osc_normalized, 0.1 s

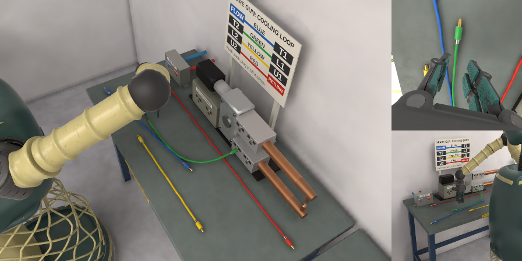R 644 11 88, -1 -1 -100, 98 -20 -1, 36. Camera 228 -1034 1321, 34 54 -78, 85 -52 1

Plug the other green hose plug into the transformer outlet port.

[-0.004, 0.078, -0.032, 0.000, -0.005, 0.069, 0.35]
